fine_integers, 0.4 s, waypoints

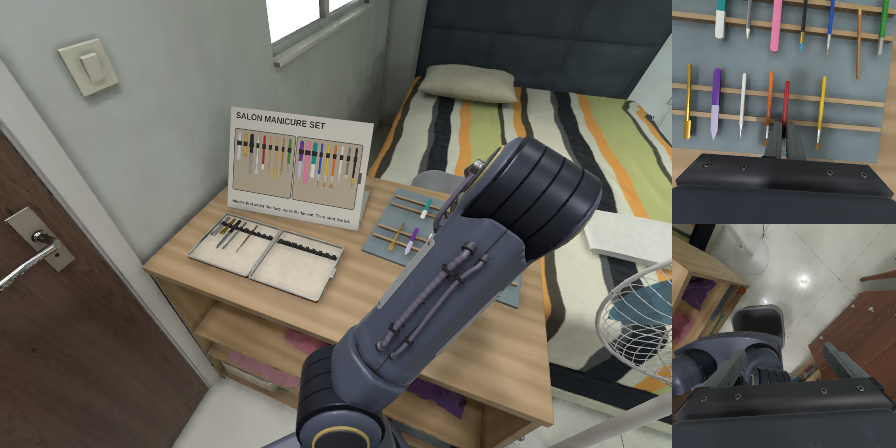R 241 -260 322, 0 0 -100, 0 -100 0, 110. L 472 435 50, 23 19 -96, 65 -76 0, 6. Base. Head 67 44. Camera 3 76 660, 28 66 -70, 92 -39 0
24098,-26004,32174,-31412,1,37,11000,47187,43536,4966,-28225,-10454,-4277,585,0,0,0,11735,7733

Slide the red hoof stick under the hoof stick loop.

24092,-25990,32181,-31411,1,41,11000,33210,50825,6097,-28126,-10718,-4041,41,2,0,-1,11729,7735
